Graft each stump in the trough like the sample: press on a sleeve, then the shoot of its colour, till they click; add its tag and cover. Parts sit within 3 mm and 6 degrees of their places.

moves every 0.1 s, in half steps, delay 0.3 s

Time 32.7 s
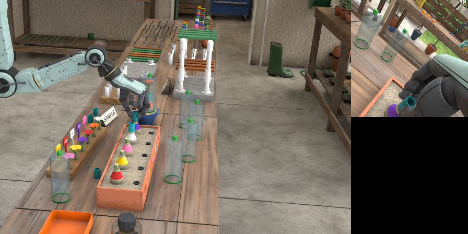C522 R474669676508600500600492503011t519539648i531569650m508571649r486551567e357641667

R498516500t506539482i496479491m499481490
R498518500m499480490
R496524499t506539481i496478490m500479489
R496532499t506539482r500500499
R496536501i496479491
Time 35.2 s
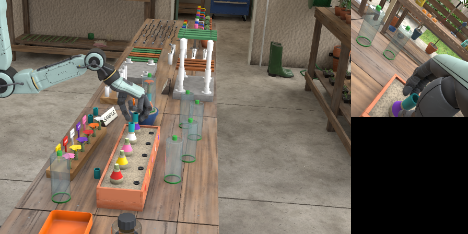C522 R473672676508600500600492503032t519532648i531583649m510584649r486548575e356641667

hold
R502500498
R504496497
R503478495
R501458494500502500500
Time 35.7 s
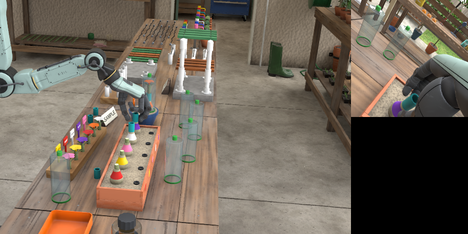C522 R473672676508600500600492503030t519532649i531581650m508581650r486548580e356641667

R493446487500510500500
R484446481500518500500
R476460474500524500500
R473478467500528502500
R468494462500532502500
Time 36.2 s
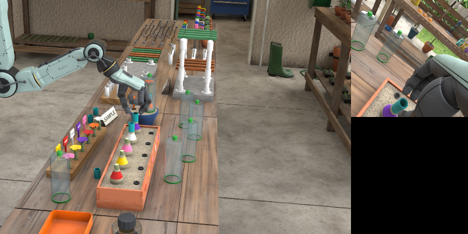C522 R472663674509600499600491497030t519532649i531581650m508581650r486548580e358641667

R465502458500536502500
R465508456498538500500
R465512456498538500500
R467514458500538502500
R471514455500538502500
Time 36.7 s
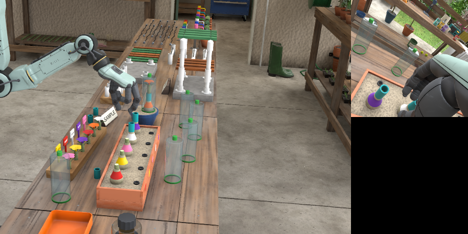C522 R465659665508600498596492472030t519532649i531581650m508581650r486548580e353641667

R472514453498538502500
R474514452498538502500
R476514452500538502500
R480516451500538502500
R484514448498538500500
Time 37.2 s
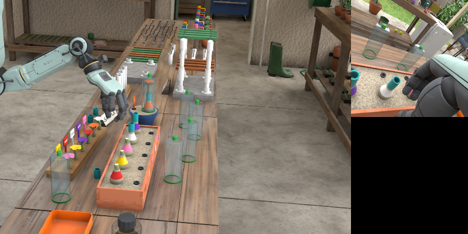C522 R455663651505600496577493436030t519532649i531581650m508581650r486548580e347641667

R486514448498538500500
R488514447500538502500
R489512447500538502500
R491514445500538500500
R493518444500538500500
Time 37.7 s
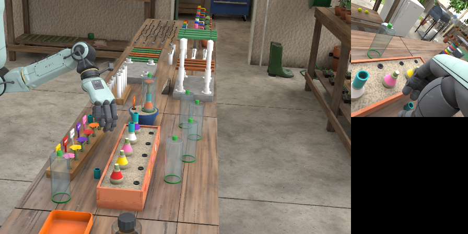C522 R450667637503600495549494413030t519532649i531581650m508581650r486548580e349641667

R495524444498538500500
R495534444498536502500
R496552448500534500500
R495570452500532500500
R496568470500522500500
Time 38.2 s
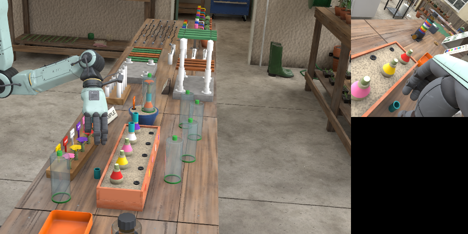C522 R448672621501600495514495401030t519532649i531581650m508581650r486548580e356641666

R498556488498510500500
R500532498
hold
hold
hold
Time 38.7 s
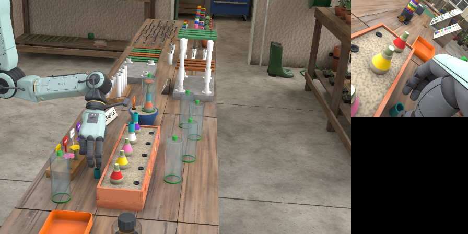C522 R447688612499600495494495400030t519532649i531581650m508581650r486548580e361641665

R502514498
R501528496
R502534498
R502532500t500501500i500498500m500498500
R500522500t500504500i500495500m500494500
